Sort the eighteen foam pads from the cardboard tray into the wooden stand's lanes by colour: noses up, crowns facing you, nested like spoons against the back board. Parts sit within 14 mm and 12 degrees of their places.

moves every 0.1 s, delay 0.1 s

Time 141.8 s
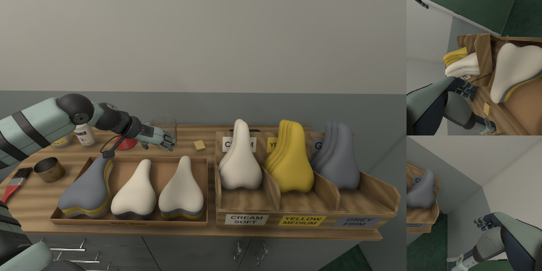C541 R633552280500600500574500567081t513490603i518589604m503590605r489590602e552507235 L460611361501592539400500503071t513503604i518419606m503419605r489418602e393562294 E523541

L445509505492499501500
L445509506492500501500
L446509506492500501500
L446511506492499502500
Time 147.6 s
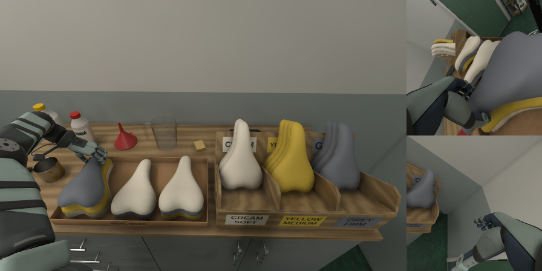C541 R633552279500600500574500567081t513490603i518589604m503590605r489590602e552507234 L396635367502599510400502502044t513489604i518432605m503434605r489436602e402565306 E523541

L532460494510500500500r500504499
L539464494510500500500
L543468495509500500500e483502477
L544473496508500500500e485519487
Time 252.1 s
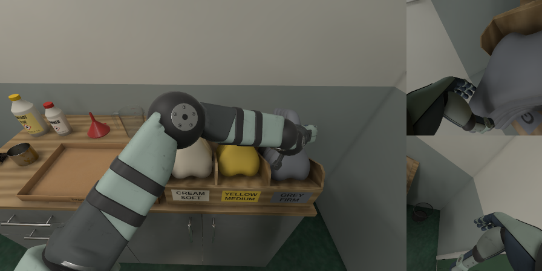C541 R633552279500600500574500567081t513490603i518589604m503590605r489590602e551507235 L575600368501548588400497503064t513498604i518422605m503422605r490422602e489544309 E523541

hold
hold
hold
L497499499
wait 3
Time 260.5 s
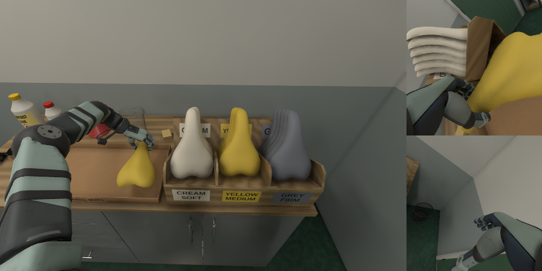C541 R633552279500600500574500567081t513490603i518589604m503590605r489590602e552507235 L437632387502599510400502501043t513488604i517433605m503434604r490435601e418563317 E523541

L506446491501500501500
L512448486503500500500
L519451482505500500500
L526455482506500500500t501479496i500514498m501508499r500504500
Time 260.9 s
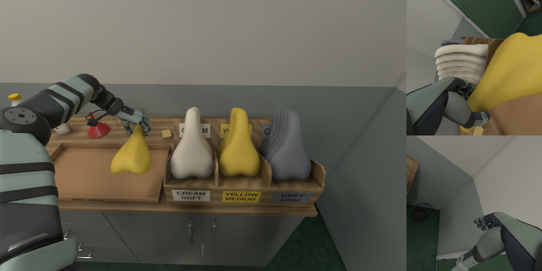C541 R633552279500600500574500567081t513490603i518589604m503590605r489590602e552507234 L439613384502599512400502501040t513487604i517433605m503434604r490436601e416552312 E523541

L534459484508501500500
L539464485510501500500e489492486
L543468486511500500500
L545472486512500500500
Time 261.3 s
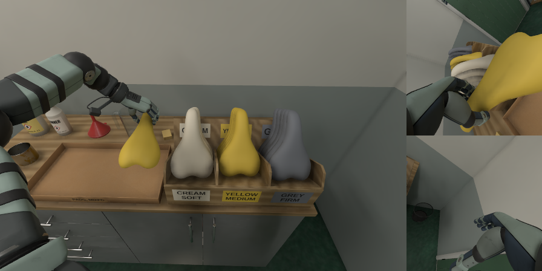C541 R633552280500600500574500567081t513490603i518589604m503590605r489590602e552507235 L453595379502597524400501502038t513486604i518435605m504436605r490437602e410545304 E523541

L547475487512501500500t500480495r500504500
L549478487513501500500
L551481488513500499500
L551482488513500499500
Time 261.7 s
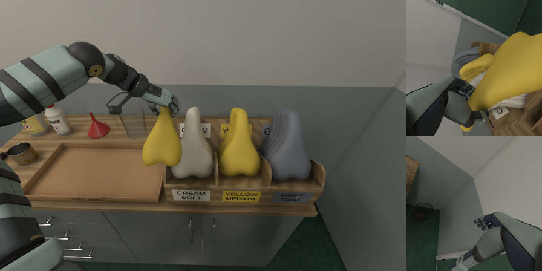C541 R633552280500600500574500567081t513490603i518589604m503590605r489590602e552507235 L472585374501591541400500503035t513484604i518436605m504437604r490438602e409542301 E523541

L551485489514501500500r500504499e516490506
L552487489514501500500e520489508
L552489490514501500500
L552489490514501500500
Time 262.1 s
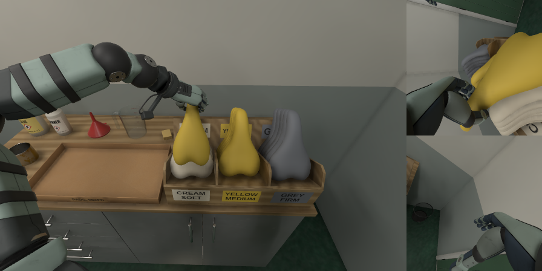C541 R633552280500600500574500567081t513490603i518589604m503590605r489590602e552507235 L497577371501579561400499503033t513483604i518437605m504438604r490439602e417536304 E523541

L553491490515501500500
L553491491515501499500t500481495i499513497m500507499
L552493492515500499500
L549493493515500500500e542490506
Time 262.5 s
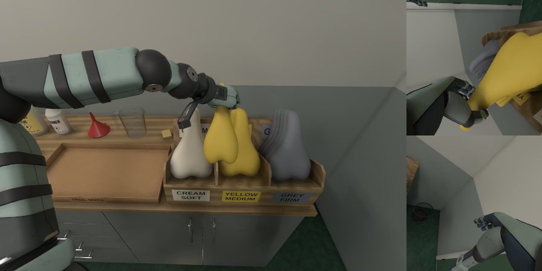C541 R633552280500600500574500567081t513490603i518589604m503590605r489590602e552507235 L517574368502566575400499504032t513482604i518438605m504438604r490440601e429530306 E523541

L539494494512501500500
L526496496509501500500t500481495i500511498r501503500
L512497497505500500500
hold
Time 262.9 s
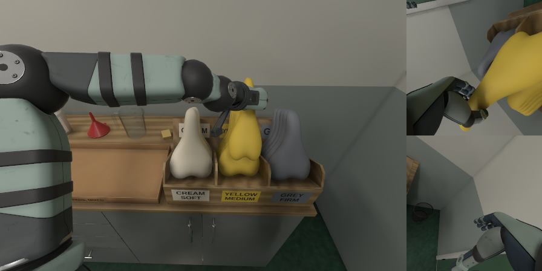C541 R633552279500600500574500567081t513490603i518589604m503590605r489590602e551507235 L533571367502552585400498504030t513482604i517439605m504440605r490441601e443527307 E523541

L498498499501500499500r500504499
L498499499
L499500499
hold
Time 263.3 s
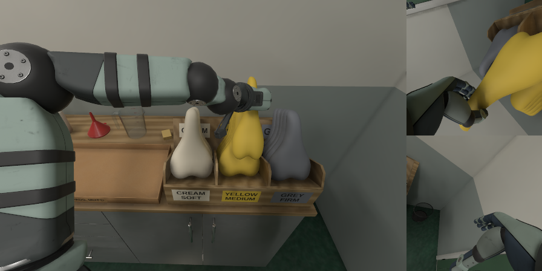C541 R633552279500600500574500567081t513490603i518589604m503590605r489590602e552507235 L535571367503550587400499504028t512481604i517440605m504440604r490441601e444527307 E523541

hold
L499500499
L498500499
hold
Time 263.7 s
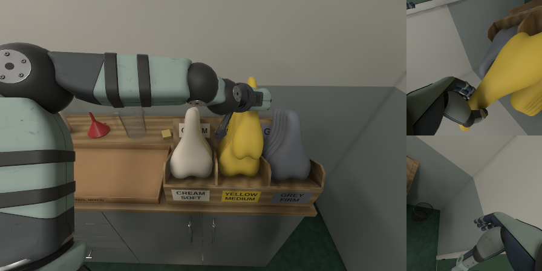C541 R633552279500600500574500567081t513490603i518589604m503590605r489590602e551507235 L535571367503550587400498504028t513480604i517440605m504440604r490442601e444527307 E523541

Lt501481495i500512497m500506499
hold
hold
L499507498
L498517496500499501500
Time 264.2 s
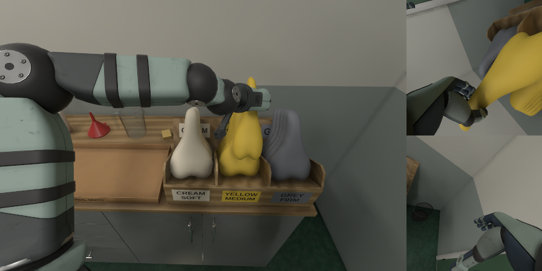C541 R633552279500600500574500567081t513490603i518589604m503590605r489590602e551507235 L534571367503550587400498504026t513480604i517441605m504441605r490442601e444527307 E523541

L498530494
L498540494501499500500
L498545495501499500500e507518516
L498543498500499501500e508519516
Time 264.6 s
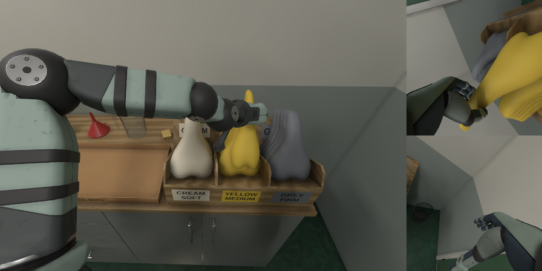C541 R633552279500600500574500567081t513490603i518589604m503590605r489590602e551507235 L534586365501549587400498502026t513479604i517441605m504441605r490442601e446532312 E523541

L498532505
L499521509
L499512510
L499508508501500500500t500487497i500508498m500504499
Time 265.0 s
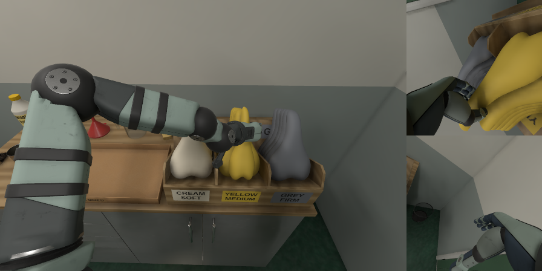C541 R633552279500600500574500567081t513490603i518589604m503590605r489590602e551507235 L533598367500550587400496502025t513479604i517441605m504441605r490442601e448537316 E523541

L499503504t500495499i500503499m500501499r500501500
Lt500501500i500499500m500499500r500499500
hold
Li500499500m500499500r500498500
